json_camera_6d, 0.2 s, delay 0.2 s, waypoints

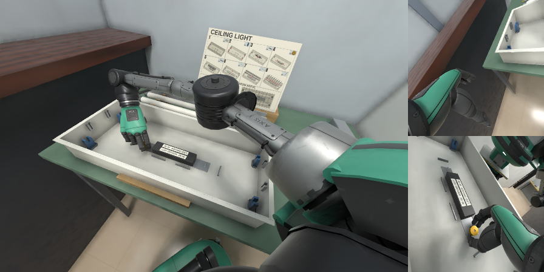R -221 23 512, -9 69 71, 36 69 -63, 31, tips 15 24 124, 24 70 125, 6 70 125, -10 40 66, -21 39 59. L -468 103 240, -9 69 71, 52 65 -56, 96, tips 15 12 123, 21 -106 124, 4 -106 125, -13 -107 122, -28 -104 102. Base. Head -32 37. Camera 428, 9 -69 -71
{"right": {"position": [-0.221, 0.023, 0.512], "rotation": [0.928, -0.205, 0.310, 0.362, 0.690, -0.627], "gripper": 0.031, "thumb": [0.015, 0.024, 0.124], "index": [0.024, 0.070, 0.125], "middle": [0.006, 0.070, 0.125], "ring": [-0.010, 0.040, 0.066], "little": [-0.021, 0.039, 0.059]}, "left": {"position": [-0.468, 0.103, 0.240], "rotation": [0.851, -0.317, 0.420, 0.517, 0.647, -0.560], "gripper": 0.096, "thumb": [0.015, 0.012, 0.123], "index": [0.021, -0.106, 0.124], "middle": [0.004, -0.106, 0.125], "ring": [-0.013, -0.107, 0.122], "little": [-0.028, -0.104, 0.102]}, "base": [0.000, 0.000, 0.000], "head": [-0.553, 0.647]}

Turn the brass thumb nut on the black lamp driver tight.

{"right": {"position": [-0.221, 0.024, 0.513], "rotation": [0.931, -0.202, 0.305, 0.356, 0.691, -0.629], "gripper": 0.019, "thumb": [0.015, 0.031, 0.124], "index": [0.024, 0.064, 0.125], "middle": [0.006, 0.062, 0.125], "ring": [-0.010, 0.040, 0.066], "little": [-0.021, 0.039, 0.060]}, "left": {"position": [-0.468, 0.103, 0.240], "rotation": [0.851, -0.317, 0.419, 0.517, 0.647, -0.560], "gripper": 0.096, "thumb": [0.015, 0.012, 0.123], "index": [0.021, -0.106, 0.124], "middle": [0.004, -0.106, 0.125], "ring": [-0.013, -0.107, 0.122], "little": [-0.028, -0.104, 0.102]}, "base": [0.000, 0.000, 0.001], "head": [-0.551, 0.648]}
